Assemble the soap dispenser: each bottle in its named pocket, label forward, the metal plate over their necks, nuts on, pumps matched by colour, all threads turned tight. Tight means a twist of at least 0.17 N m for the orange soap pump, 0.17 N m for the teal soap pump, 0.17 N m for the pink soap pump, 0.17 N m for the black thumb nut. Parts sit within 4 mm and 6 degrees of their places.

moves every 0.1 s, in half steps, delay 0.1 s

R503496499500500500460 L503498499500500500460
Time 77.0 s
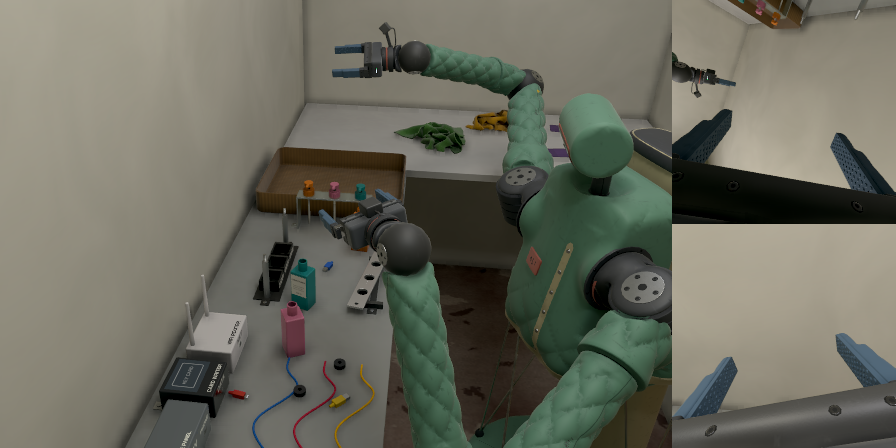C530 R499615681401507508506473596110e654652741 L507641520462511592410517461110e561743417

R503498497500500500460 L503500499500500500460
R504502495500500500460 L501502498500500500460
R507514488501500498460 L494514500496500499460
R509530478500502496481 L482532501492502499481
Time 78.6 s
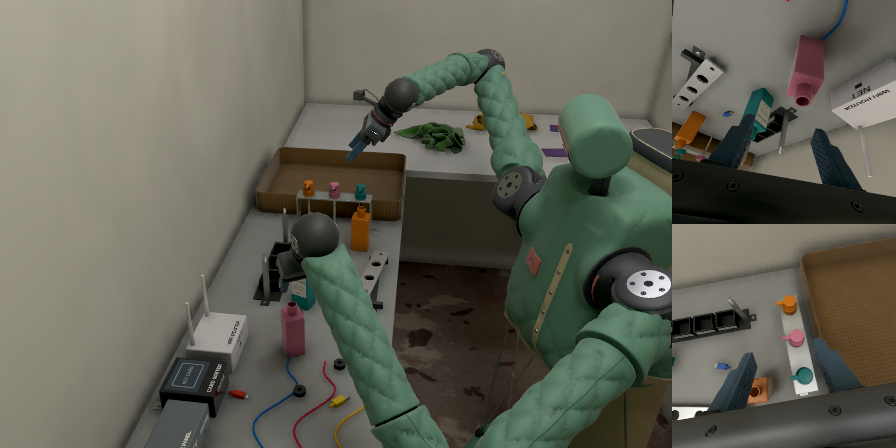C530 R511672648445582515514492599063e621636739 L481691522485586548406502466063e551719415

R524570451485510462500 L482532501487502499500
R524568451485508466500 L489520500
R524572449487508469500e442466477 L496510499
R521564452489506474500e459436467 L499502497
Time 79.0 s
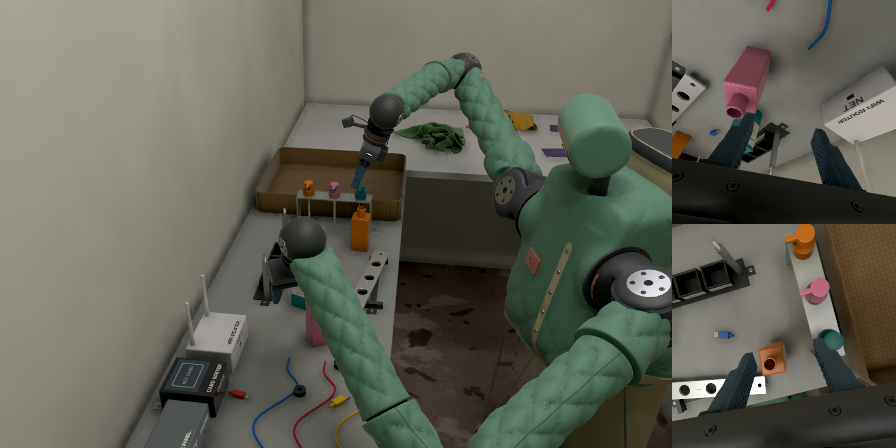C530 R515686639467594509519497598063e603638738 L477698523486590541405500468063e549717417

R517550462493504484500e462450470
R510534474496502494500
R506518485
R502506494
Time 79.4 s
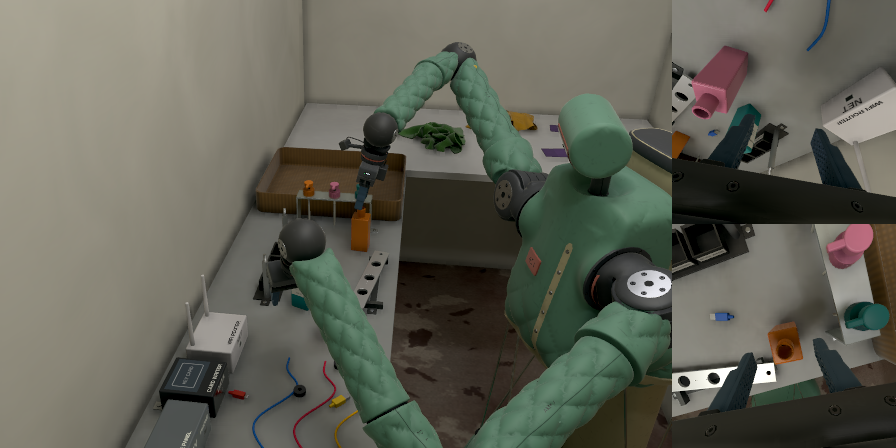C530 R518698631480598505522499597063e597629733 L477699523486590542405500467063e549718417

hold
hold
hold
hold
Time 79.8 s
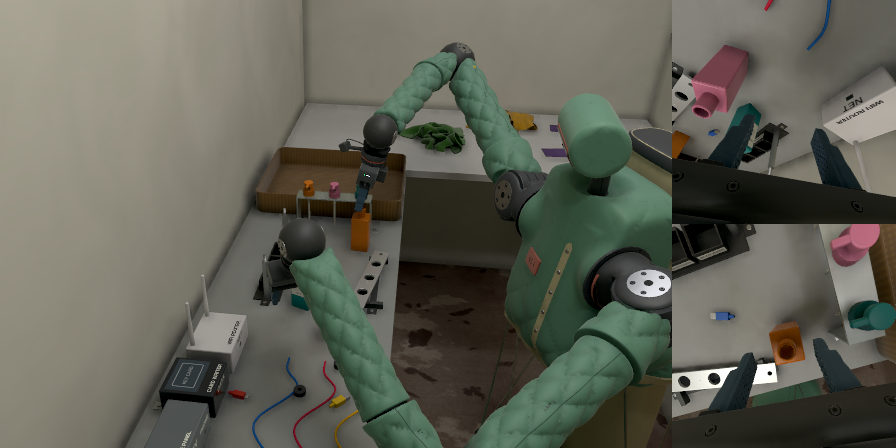C530 R518699630479598505522500597063e596629733 L477699523486590541405500467063e549718417

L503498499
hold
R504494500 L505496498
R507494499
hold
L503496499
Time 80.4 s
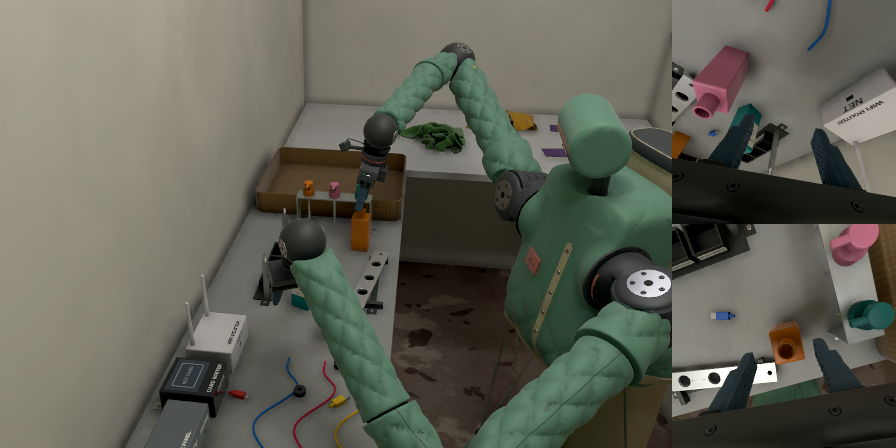C530 R518699630479598505522500598063e596629733 L477699523486590541405500467063e549718417

hold
R502496501
L504496500
L509496504
L520492510500502500500
L533488520500504500500e496486500
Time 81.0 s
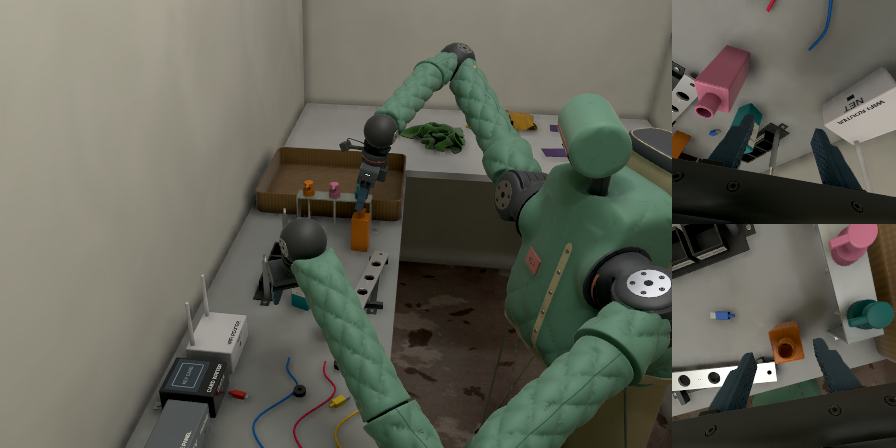C530 R518699630479598505522500598063e596630733 L477698523486590541405500467063e549718417

L552482532500506500500e497468490
L566480539498508499500e493470497
L569484543498510499500
L564494540500508500500
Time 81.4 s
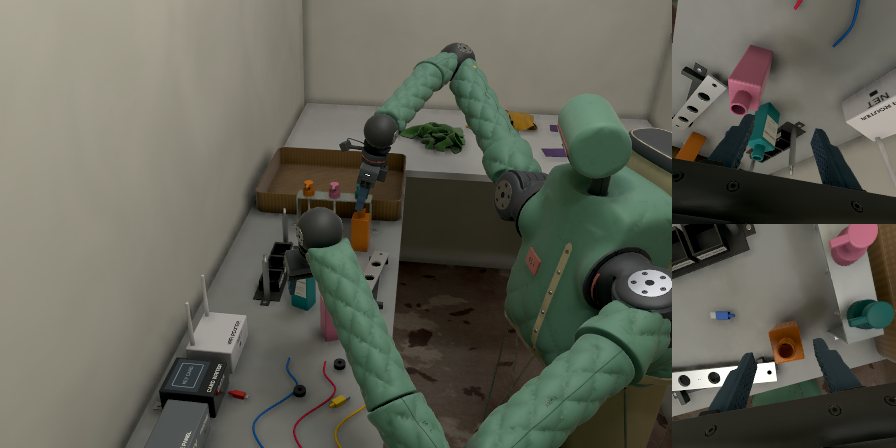C530 R518699630479598505522500598063e596630733 L487696530488590541404500471063e549712415

L548508530500506500500
L530518516
L515516506501502498500
L506508500
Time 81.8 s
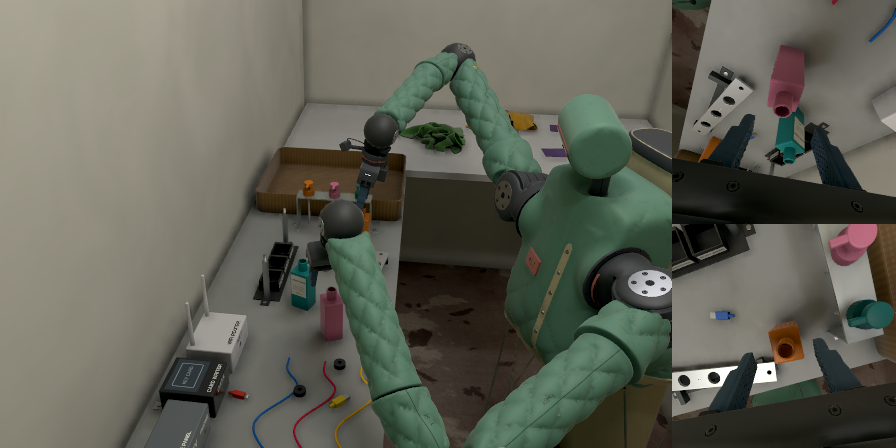C530 R518699630479598505522500598063e596630733 L497697536489591541403500476063e548714417

L503502499
hold
hold
L503500499
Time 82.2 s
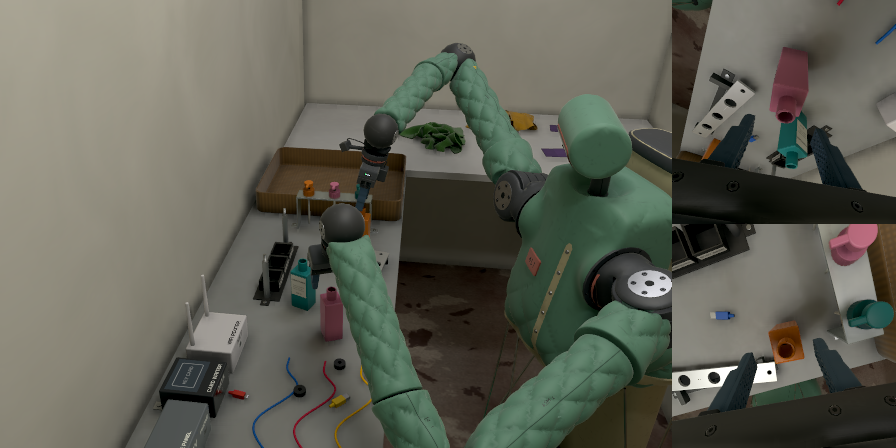C530 R518699630479598505522500598063e596630733 L498699537490590541403500476063e548715417

L503504499
L503516499501498503500
L503528499501496503500
L503540499500496500500
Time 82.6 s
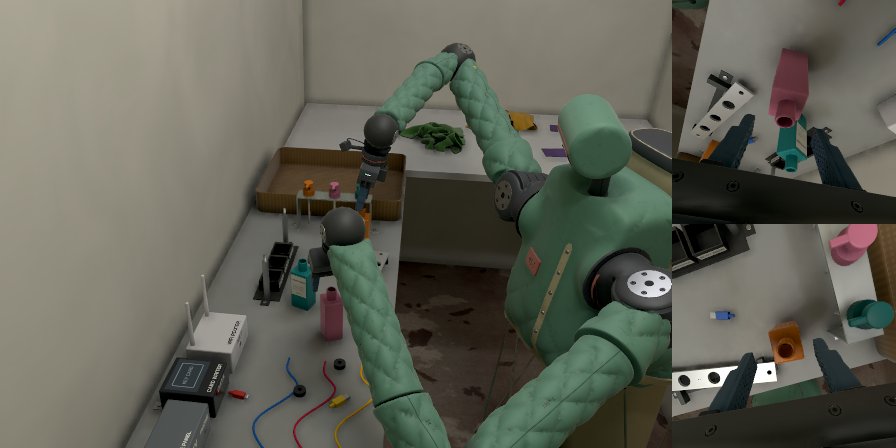C530 R518699630479598505522500598063e596630733 L498702537489590542403500475063e549716417

L503546499
L503542499
L503530499
L503516499
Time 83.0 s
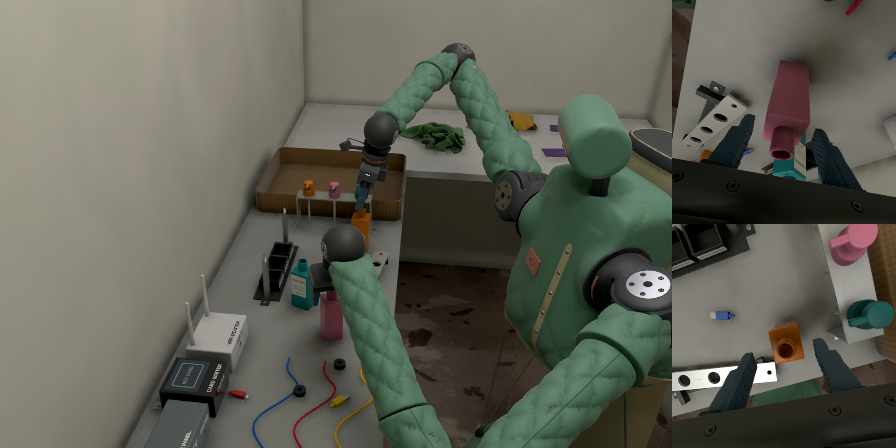C530 R518699630479598505522500598063e596630733 L498711537489590541404500474063e552721415

L503506499
L503500499
hold
L503498499502500501473
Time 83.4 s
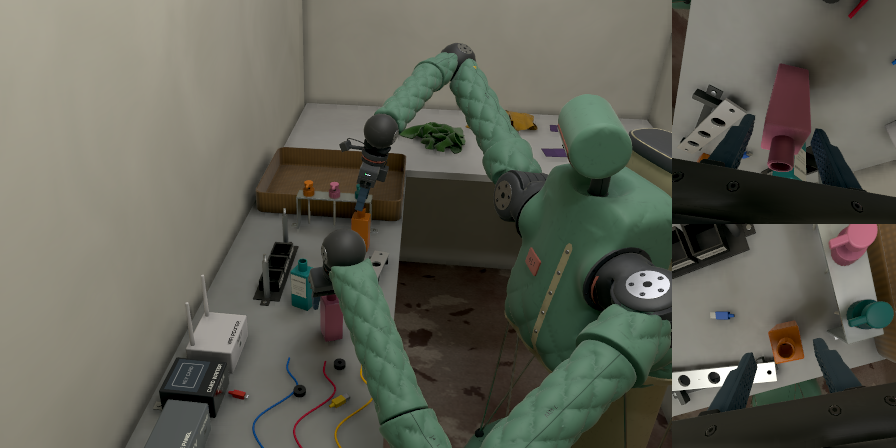C530 R518699630479598505522500598063e596630733 L498713537489590541404500474063e553723415

hold
hold
hold
hold
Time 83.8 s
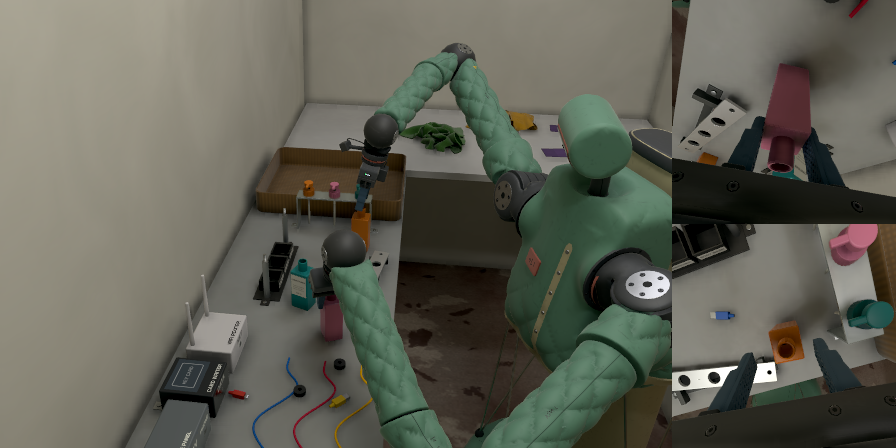C530 R518699630479598505522500598063e596630733 L498713537489590542404500474041e553723415

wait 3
L501492498
L501486498
L503470499
L503450499
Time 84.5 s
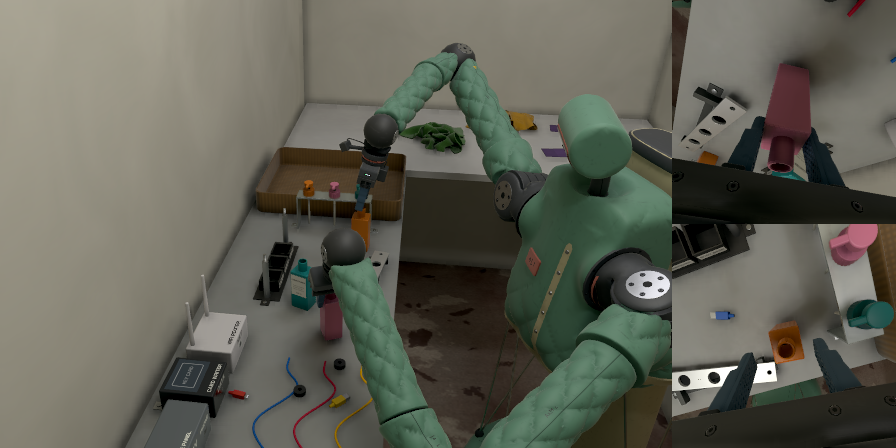C530 R518699630479598505522500598063e596630733 L498711537489590542404500474041e553723415

L503420499499502502500
L503400503500504500500
L499386514500508500500e457438539
L490386530500512500500e449436553
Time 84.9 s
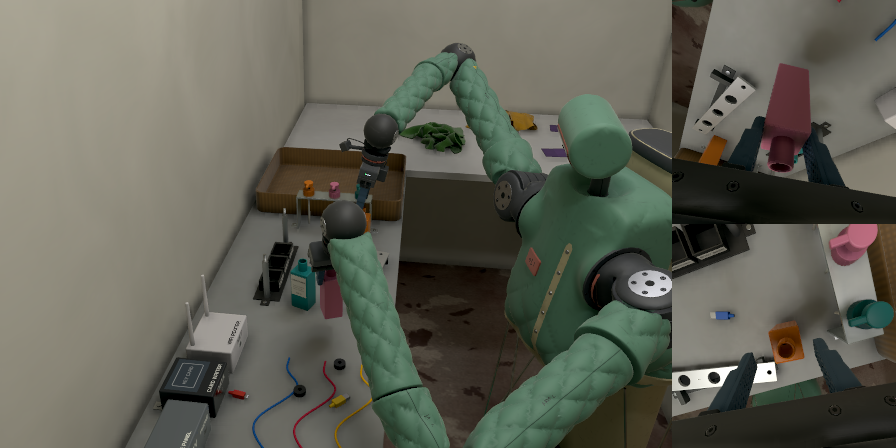C530 R518699630479598505522500598063e596630733 L498694537489590542403500476041e548713417

L477398558500514500500e441434573
L468426580500514500500e443440583
L461452598499514502500e450424577
L456474610499512502500e454436583
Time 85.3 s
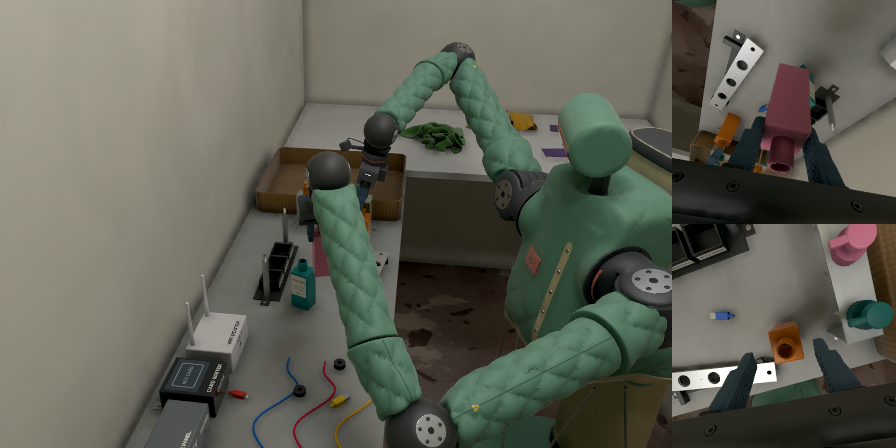C530 R518699630480598505522500597063e596629733 L492675551494590542401500486041e536699431

Re491500494 L455492613502512501500e454466598
L454504615502514501500
L454516611501514503500
L455516613501514503500
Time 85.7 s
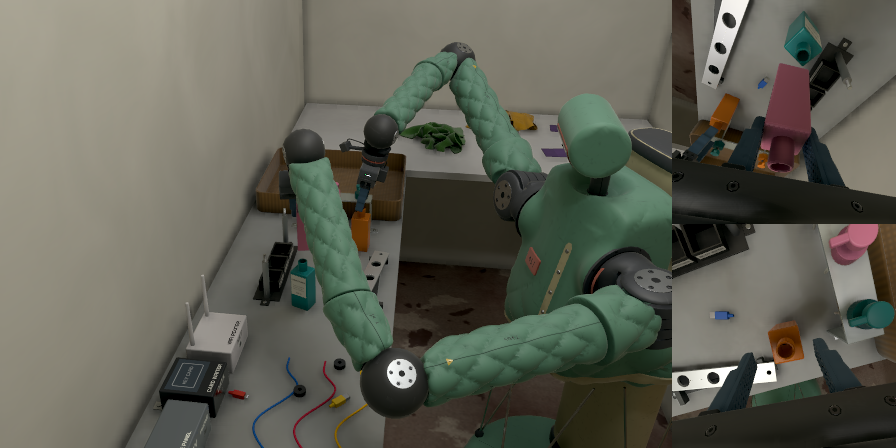C530 R518699630480598505522500598063e596629733 L481675576499590543400501496041e527689450

L455522613499514502500
L456530611500512500500
L458540604502512501500
L460554594501512503500e489524603
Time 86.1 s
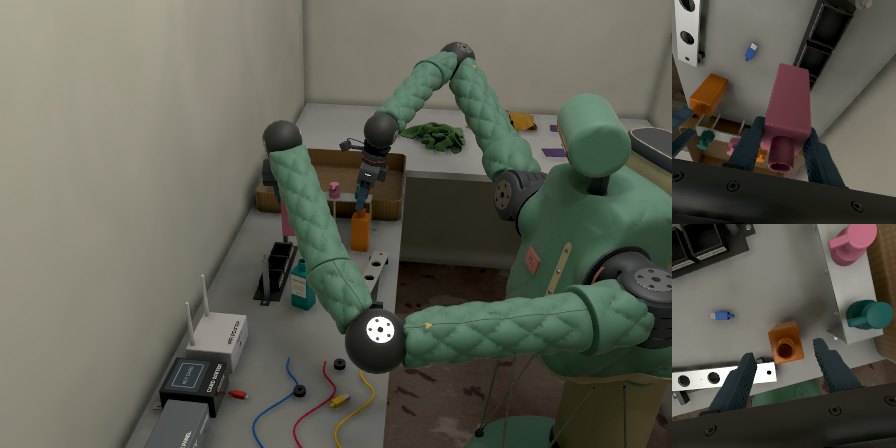C530 R518699630479598505522500598063e596629733 L471681600504591542400501506041e521686473

L468566575501510503500e493534588
L478574556502506501500e498536559
L486564531502504501500e501536535
L496548511
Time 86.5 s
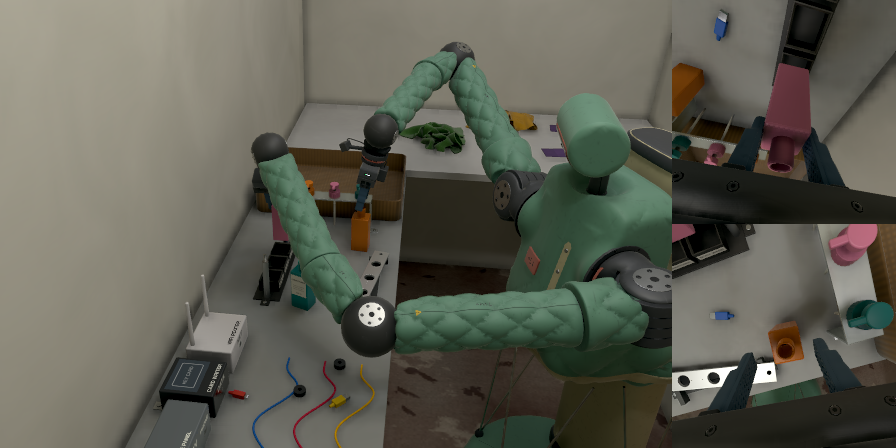C530 R518699630479598505522500598063e596628733 L465695616506590542401500513041e520691489

R503496497 L501530503
L502512501
hold
L503498499
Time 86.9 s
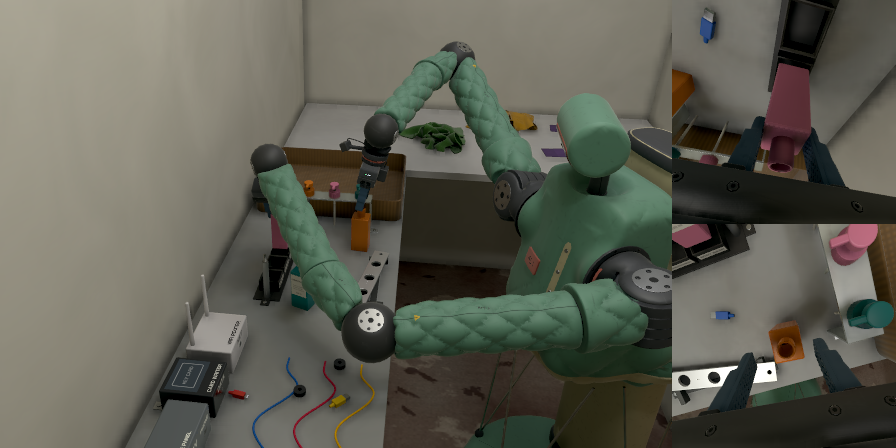C530 R518699630479598505522500597063e596628733 L464701617506590542401500514041e520695491

hold
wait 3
L503494497
hold
hold
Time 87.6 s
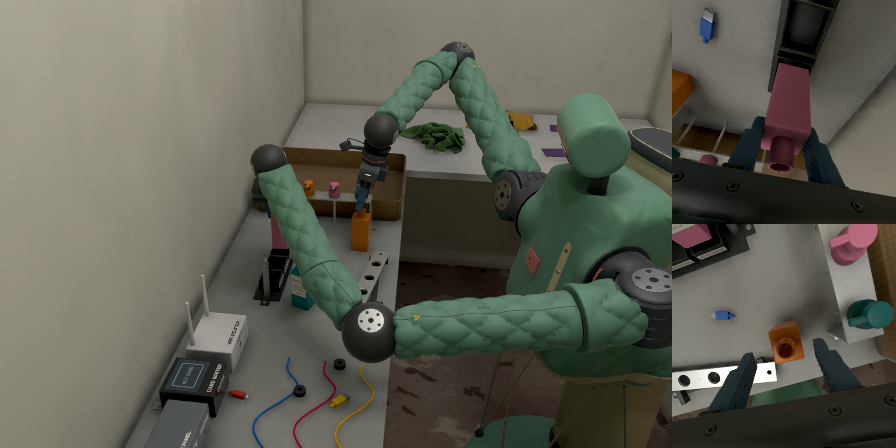C530 R518699630479598505522500598063e596628733 L464701617506590542401500514041e520695490

hold
L503498499
L504502500
L504512500
L504522500
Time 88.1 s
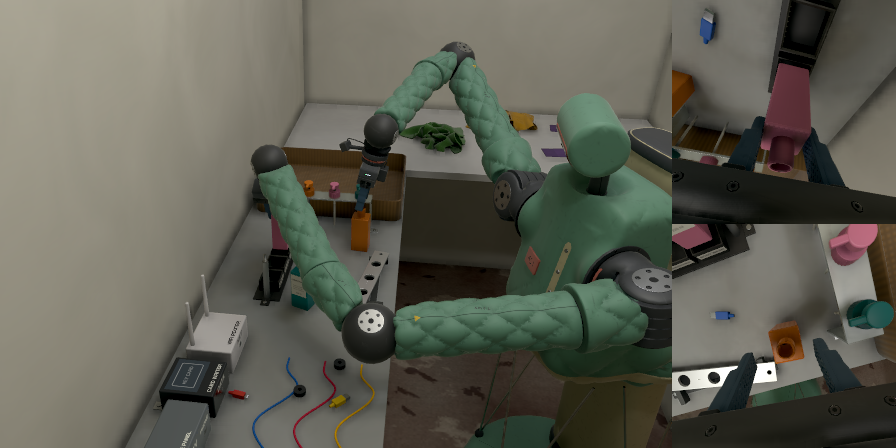C530 R518699630479598505522500598063e596628733 L464702617506590542401500514041e520695490

L503530499
L503532499
L501542498
L501536496
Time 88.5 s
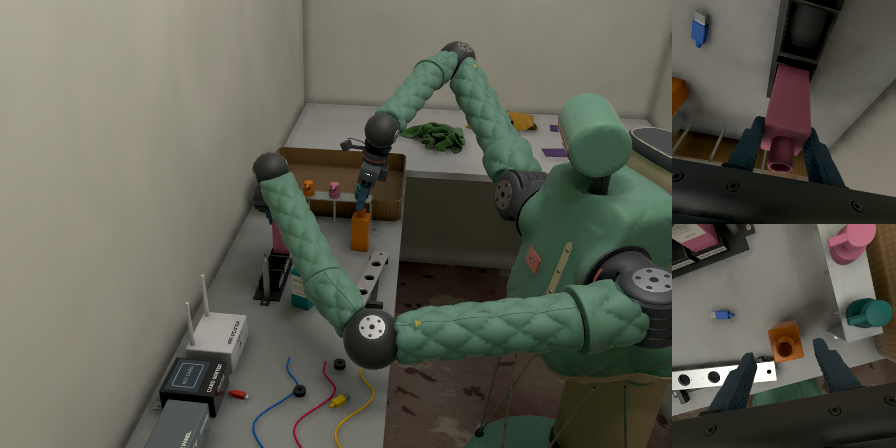C530 R518699630479598505522500598063e596628733 L465708617506590543401499514042e520699490

L503514497
L504502495
hold
hold
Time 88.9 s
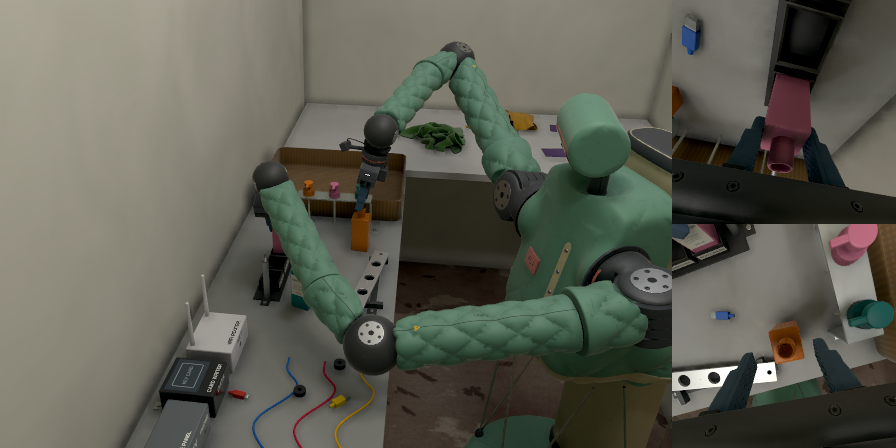C530 R518699630479598505522500598063e596628733 L464712617506590543401500514041e520702489

hold
L501498498
L500498500
hold
L502498501499498502511
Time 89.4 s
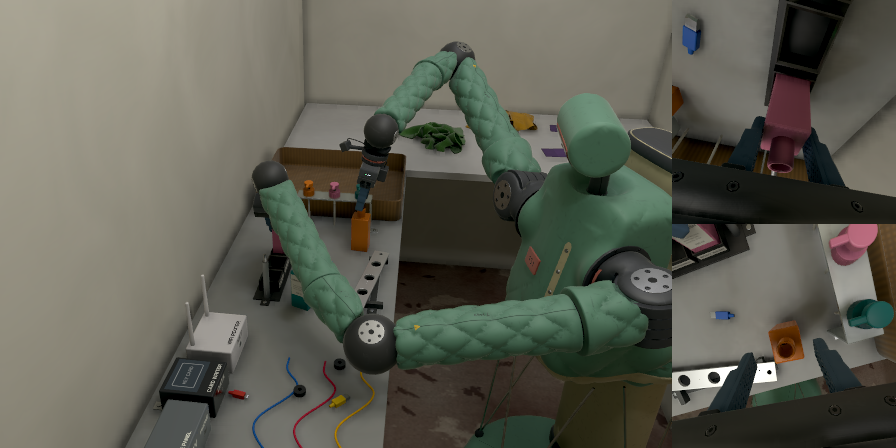C530 R518699630479598505522500598063e596628733 L464712617506590543401500514041e520701489

hold
hold
hold
L503494497
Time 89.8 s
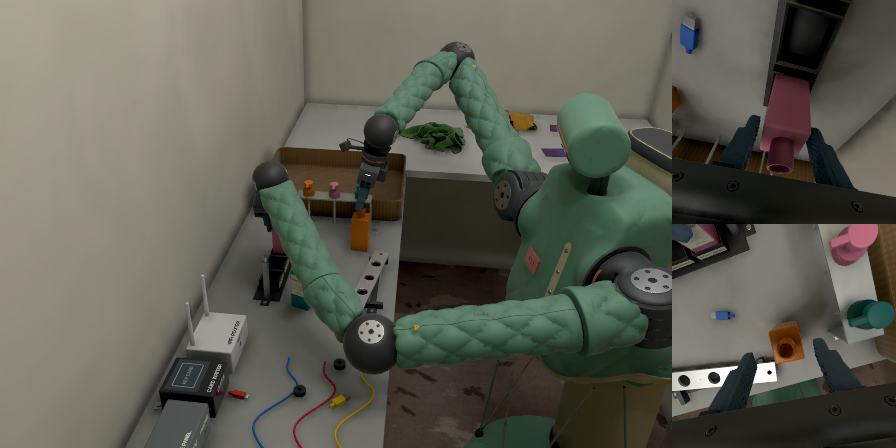C530 R518699630479598505522500598063e596628733 L464712618506590543401500513052e520701489

L503492497
L503486499
L503470499
L503450497500500500511
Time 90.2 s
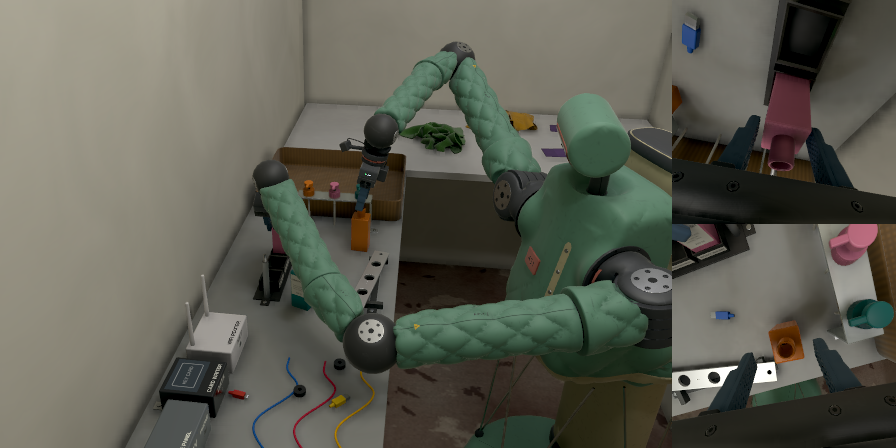C530 R518699630479598505522500598063e596628733 L464711618505590543401500513052e520701489

L503430493500490500500
L506418485500476500500
L515428457500458500500e500472461
L523450425500442500500e506490427
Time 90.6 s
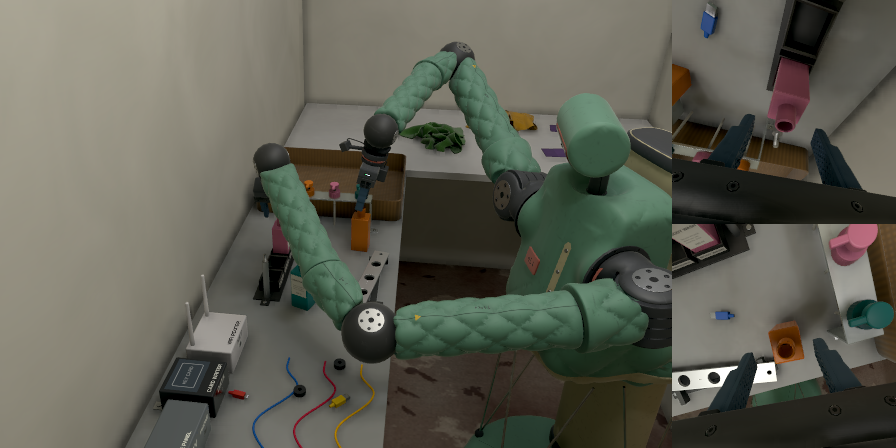C530 R518699630479598505522500598063e596628733 L465699616502590543400500505063e520693488

L529480400502432501500e513510404
L534502389500426500500
L536516383500422500500
L537520381500422500500
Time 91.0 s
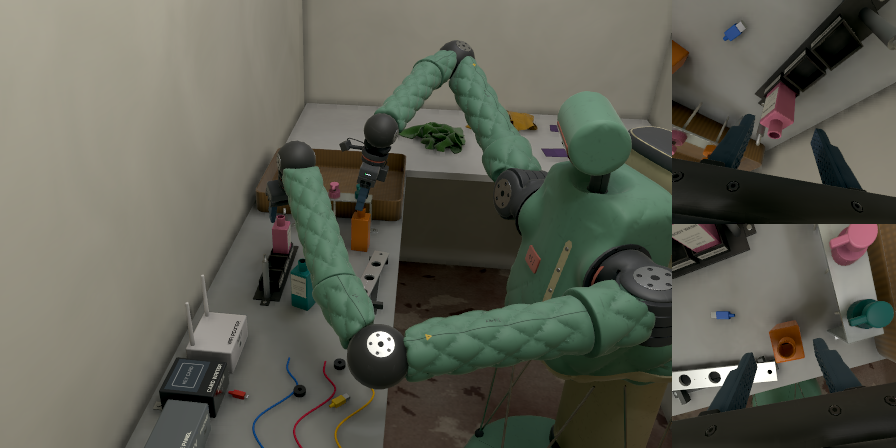C530 R518699630479598505522500598063e596627733 L470693597481590539409500458063e522692467

L536516389500430500500
L534516399498440499500
L527512422498460499500
L520508444498478499500
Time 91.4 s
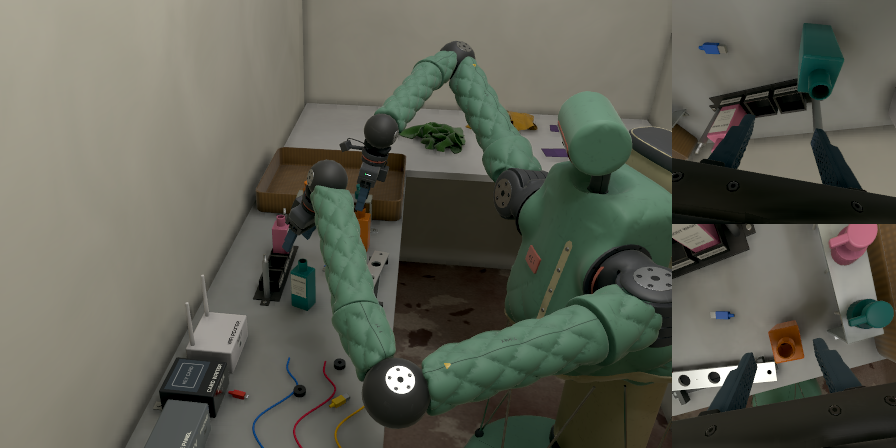C530 R518699630479598505522500597063e596628733 L477697573464590525442499418063e528693447

L513504468
L508500486
L504498495
hold
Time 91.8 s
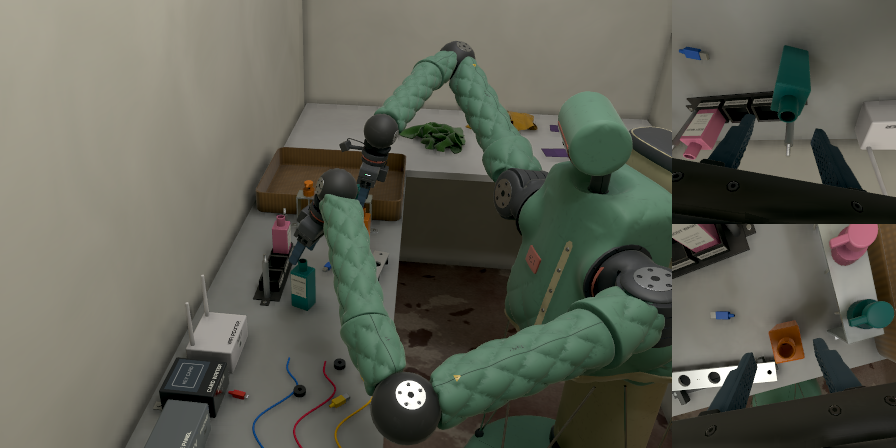C530 R518699630479598505522500598063e596628733 L480699565462590521451499413063e531694441

hold
hold
L503498499
L503504499502500501500
L501516498
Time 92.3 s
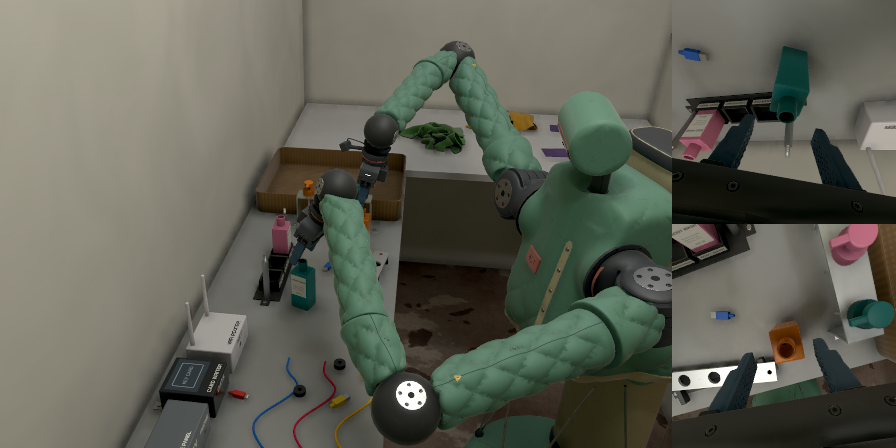C530 R518699630479598505522500598063e596628733 L480699565462590520451499413063e531694440

L501528496502500501500
L501540496502500501500
L501544498
L503540499
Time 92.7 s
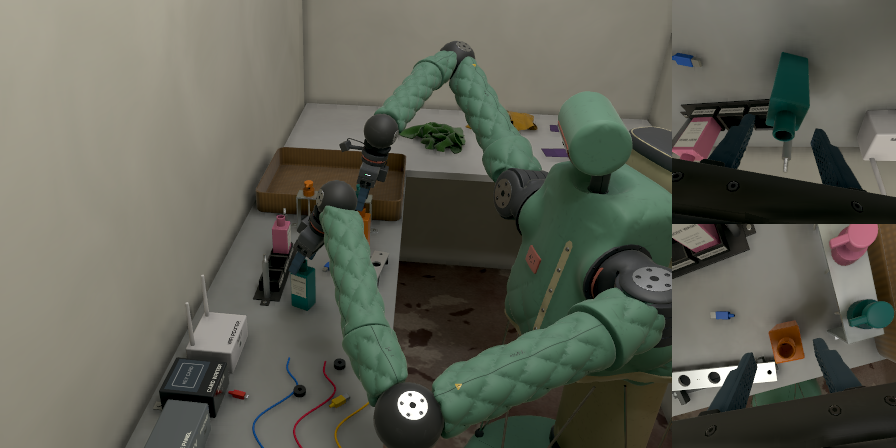C530 R518699630479598505522500598063e596628733 L480707565462590522451500413063e532698439

L504528500
L504516500
L503506499
L503502499
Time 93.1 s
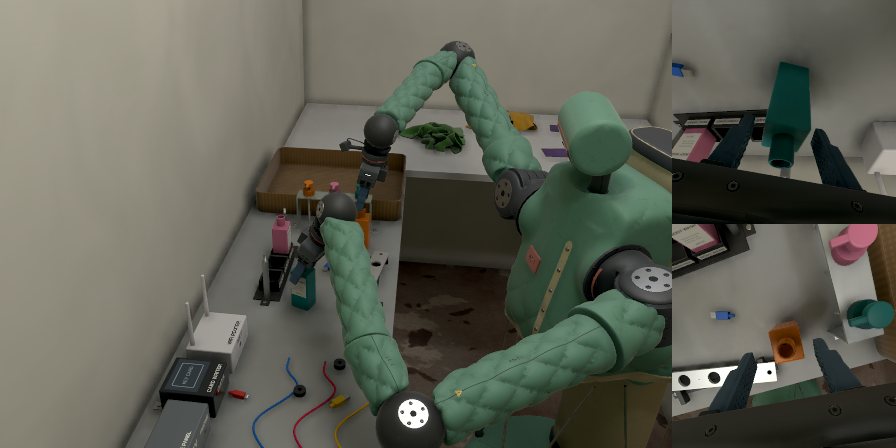C530 R518699630479598505522500598063e596628733 L480712565462590522451500413063e533703438

hold
L503498499500500500473
hold
hold
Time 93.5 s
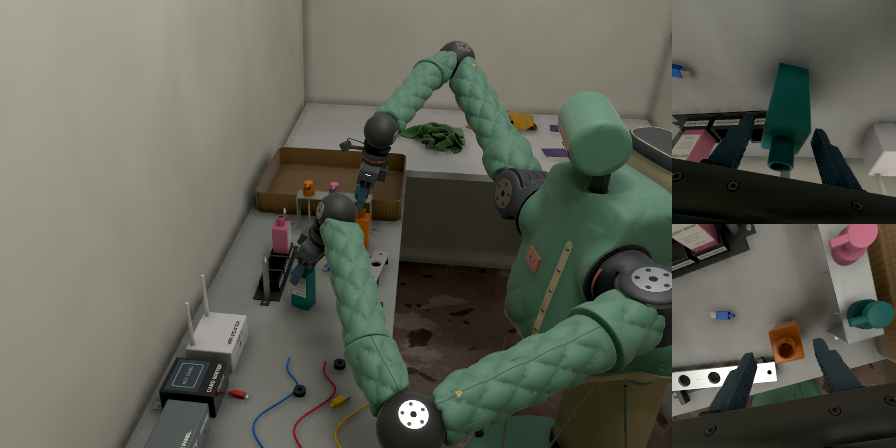C530 R518699630479598505522500598063e596628733 L480713565462590522451500413063e533703438

L503496499
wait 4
L503494499
L503488499
L503474499
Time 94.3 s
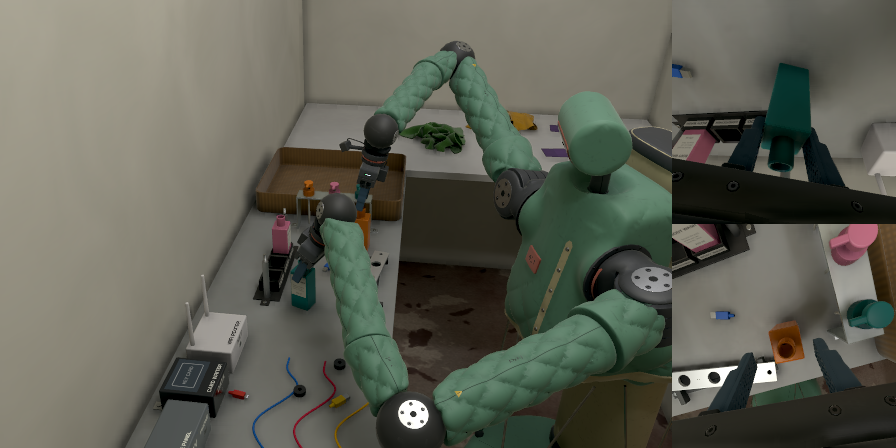C530 R518699630479598505522500598063e596628733 L480713565462590522451500413041e533703438

L500458500500494500500
L495444507500470500500
L488436514502444501500
L480446529500426500500
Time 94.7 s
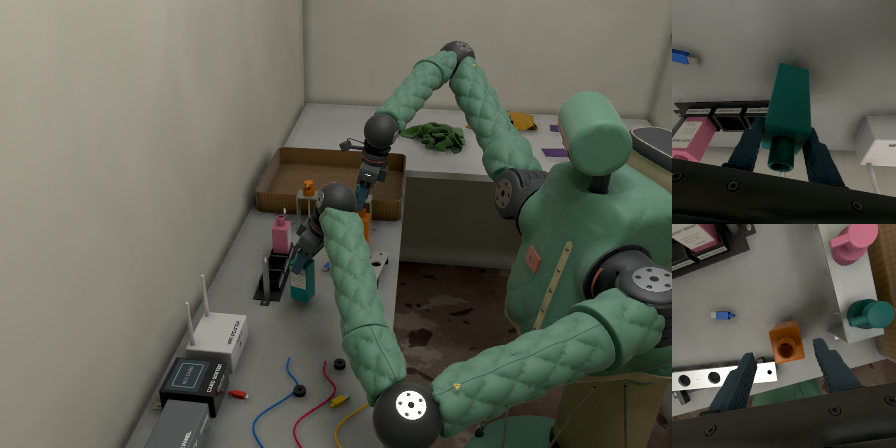C530 R518699630479598505522500597063e596628733 L479707565461590520455500411041e531698441

L476460540500416500500
Re492500499 L474478548500412500500e466412603
L474490550500410500500e476362598
L474494548500412500500e487350596
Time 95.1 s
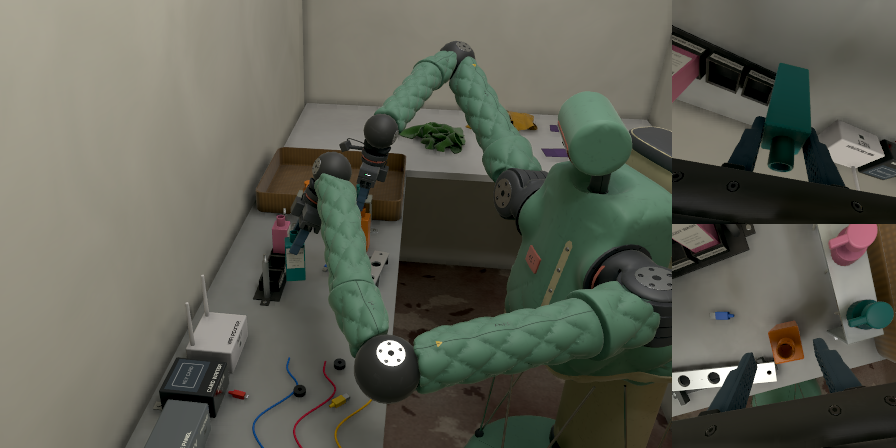C530 R518699630479598505522500598063e596628733 L474698574458590493517501401041e524684460

L476500549500410500500e496364613
L477504551500410500500e505372627
L477508551500412500500e515390635
L479504552501414503500e523402643
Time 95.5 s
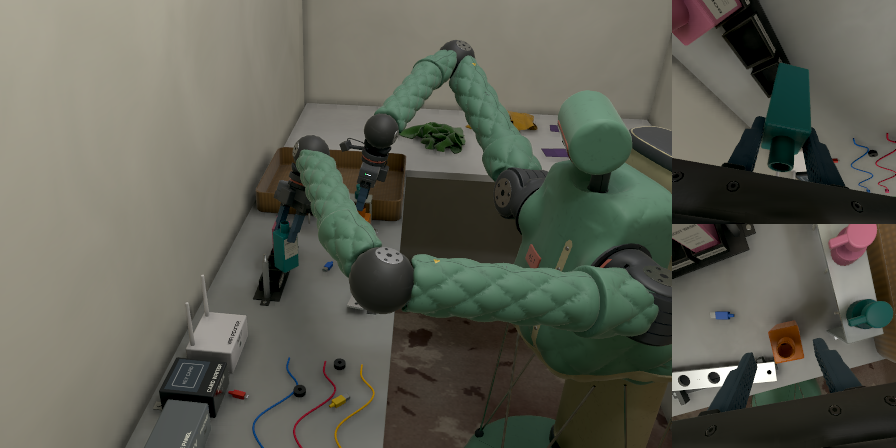C530 R518699630479598505522500597063e596627733 L469698583469590470568499427041e523653482

L481504553501422503500e525428641
L484502545501448503500e515474614
L486502535502472501500e505512579
L491502518502488501500
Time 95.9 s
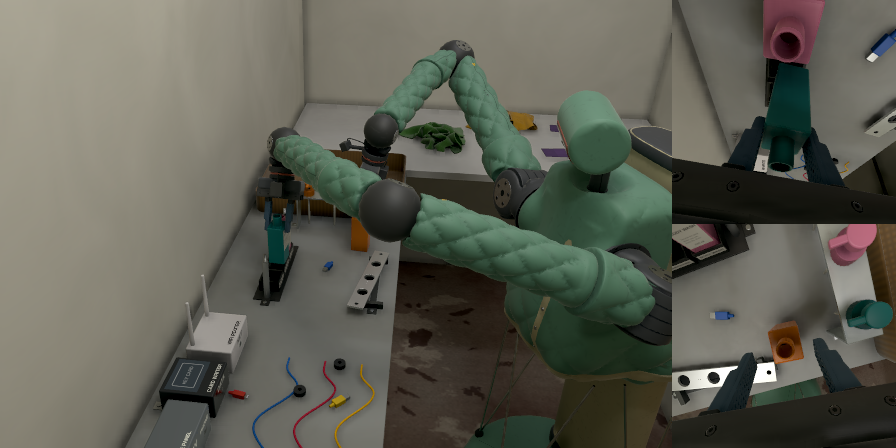C530 R518699630479598505522500598063e596627733 L463700596492590457598500481041e528636508

L496498509
L501496503
hold
hold
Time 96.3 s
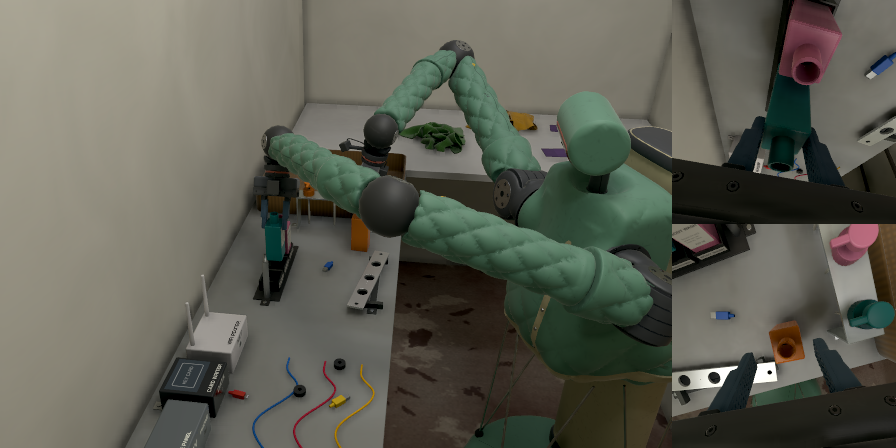C530 R518699630479598505522500598063e596627733 L461701599494590457599500487041e528637513

hold
L503500497
L503502497
L503512497
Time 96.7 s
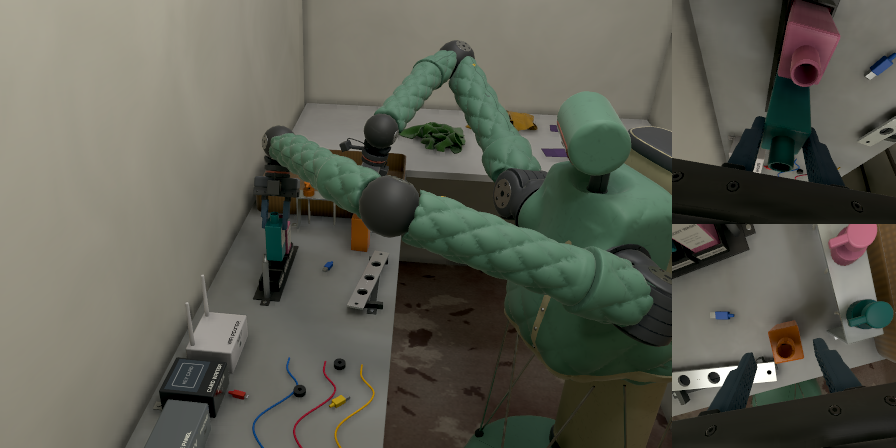C530 R518699630479598505522500598063e596627733 L461701599494590457599500486041e528637513

L503522497498500499500
L503530497
L503532499
L503530499
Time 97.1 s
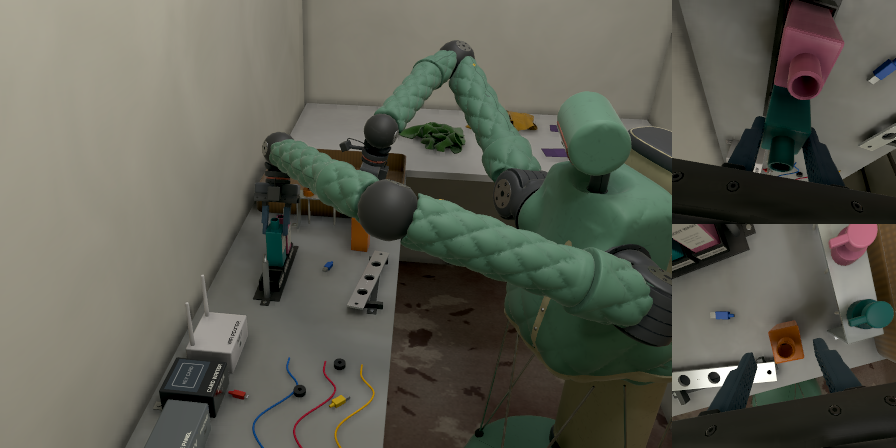C530 R518699630479598505522500598063e596627733 L462706599494590456599500486041e527640513

L503522499
L503512497
L503504497
L503498499
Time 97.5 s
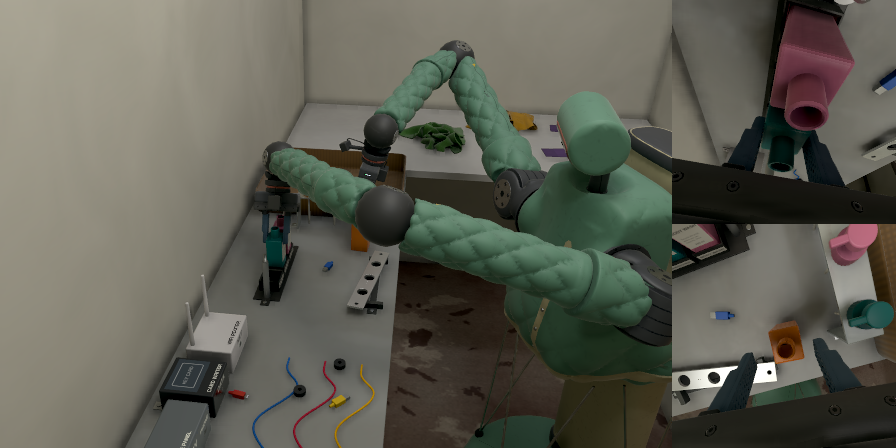C530 R518699630479598505522500598063e596627733 L462712599494590456599500486041e526643513

hold
hold
hold
L503498499500500500511
hold
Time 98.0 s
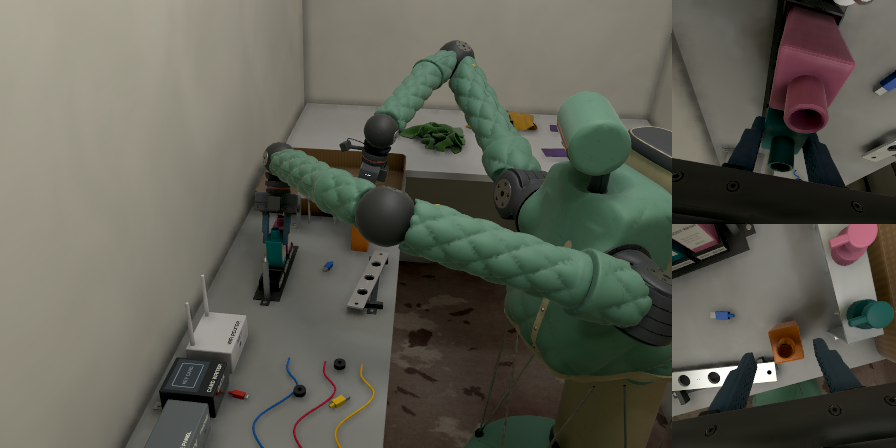C530 R518699630479598505522500598063e596627733 L462712599494590456599500486041e526643513

hold
hold
L503494497
L503490497
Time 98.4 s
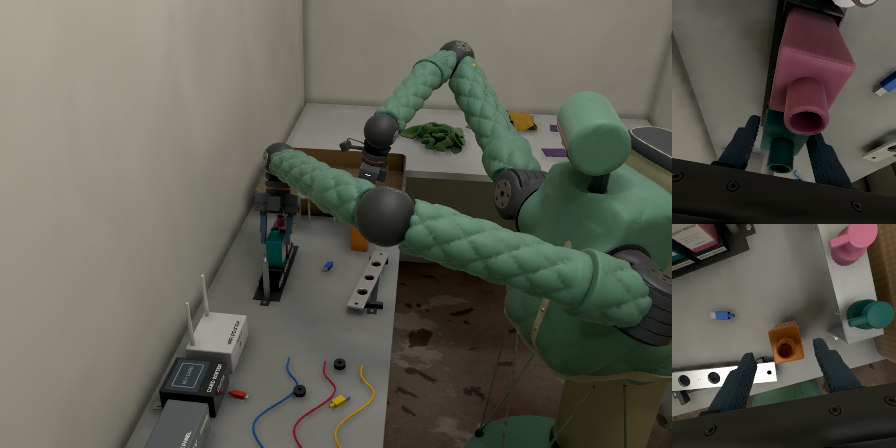C530 R518699630479598505522500598063e596627733 L462712599494590456599500486052e526643513

L503480499
L503464499
L504442495502502501500
L506424491503504499500
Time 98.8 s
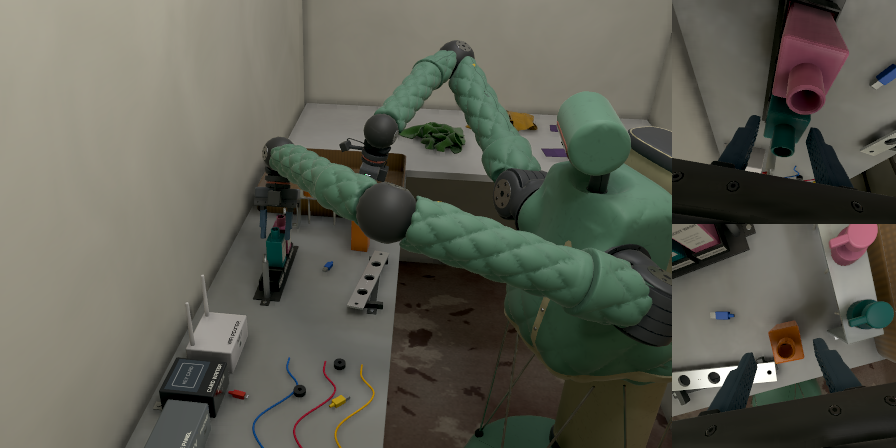C530 R518699630479598505522500598063e596627733 L462707599494590456599500486052e527641513

L511426472504508500495
L525448443507514499500
R501498496 L535478417512520498500
R501500498 L543508403515524495500
